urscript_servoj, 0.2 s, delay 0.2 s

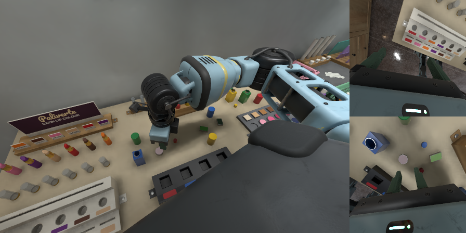R joints 113 39 -87 123 -96 91 34, 409 -133 853, 0 1 -100, 76 -65 0, 33. L joints 26 102 19 135 -71 92 -132, 335 370 978, 0 0 -100, 0 -100 0, 110. Torso joints 360. Base. Head -32 50. Camera 196 -41 1257, 55 -34 -77, -53 -85 0
servoj([1.9708, 0.6785, -1.5261, 2.1526, -1.6800, 1.5879, 0.6015]) # right
rq_move(178) # right
servoj([0.4511, 1.7734, 0.3385, 2.3511, -1.2477, 1.6079, -2.3119]) # left
rq_move(0) # left
set_torso([0.360])
set_base([0.000, 0.000, 0.0000])
set_head([-0.5595, 0.8722])

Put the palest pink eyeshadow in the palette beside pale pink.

servoj([1.9438, 0.6002, -1.5440, 2.0952, -1.7203, 1.5712, 0.5891]) # right
servoj([0.4518, 1.7717, 0.3379, 2.3510, -1.2479, 1.6083, -2.3122]) # left
set_base([0.000, 0.000, 0.0001])
